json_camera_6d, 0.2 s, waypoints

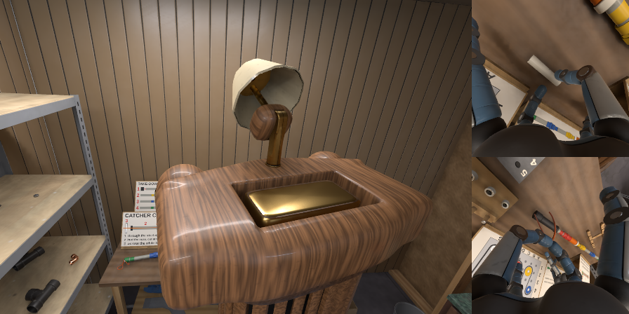R 72 419 1405, -31 90 31, -92 -20 -34, 0, tips 0 -8 162, 121 0 174, 0 8 162, -121 0 175. L -297 500 1555, -5 92 39, 9 39 -91, 30, tips 0 25 178, 144 0 159, 0 -25 178, -145 0 158. Base. Camera 1127, 5 -92 -39
{"right": {"position": [0.072, 0.419, 1.405], "rotation": [0.244, 0.392, -0.887, -0.919, -0.197, -0.340], "gripper": 0.000, "thumb": [0.000, -0.008, 0.162], "index": [0.121, 0.000, 0.174], "middle": [0.000, 0.008, 0.162], "ring": [-0.121, 0.000, 0.175]}, "left": {"position": [-0.297, 0.500, 1.555], "rotation": [0.994, 0.013, 0.106, 0.092, 0.393, -0.915], "gripper": 0.030, "thumb": [0.000, 0.025, 0.178], "index": [0.144, 0.000, 0.159], "middle": [0.000, -0.025, 0.178], "ring": [-0.145, 0.000, 0.158]}, "base": [0.000, 0.000, 0.000]}

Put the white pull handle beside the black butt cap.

{"right": {"position": [0.072, 0.419, 1.405], "rotation": [0.244, 0.392, -0.887, -0.920, -0.196, -0.340], "gripper": 0.000, "thumb": [0.000, -0.005, 0.160], "index": [0.121, 0.000, 0.175], "middle": [0.000, 0.003, 0.159], "ring": [-0.121, 0.000, 0.175]}, "left": {"position": [-0.308, 0.517, 1.561], "rotation": [0.994, 0.014, 0.106, 0.092, 0.396, -0.914], "gripper": 0.028, "thumb": [0.000, 0.026, 0.178], "index": [0.146, 0.000, 0.158], "middle": [0.000, -0.026, 0.178], "ring": [-0.146, 0.000, 0.157]}, "base": [0.000, 0.000, 0.000]}
